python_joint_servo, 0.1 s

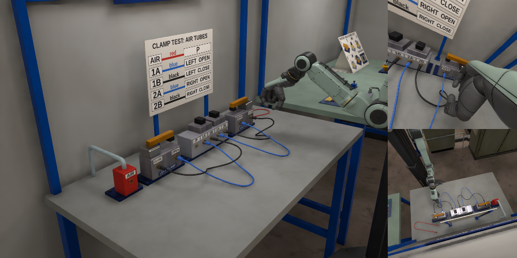R joints 73 8 116 -5 -87 22, 246 -505 159, 15 -1 -99, -5 -100 0, 11, tips 22 35 129, 23 78 130, 8 53 89, -13 48 80. Torso joints 764. Base. Camera 1400 509 689, -54 -75 -38, -80 59 -2
arm.servo_j([1.269, 0.139, 2.033, -0.094, -1.517, 0.379])
arm.gripper.move(0.011)
arm.move_thumb(0.022, 0.035, 0.129)
arm.move_index(0.023, 0.078, 0.130)
arm.move_middle(0.008, 0.053, 0.089)
arm.move_ring(-0.013, 0.048, 0.080)
torso.move(0.764)
base.move(0.000, 0.000, 0.000)

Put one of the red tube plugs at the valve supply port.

arm.servo_j([1.269, 0.144, 2.046, -0.094, -1.535, 0.377])
arm.move_ring(-0.013, 0.048, 0.079)
torso.move(0.739)
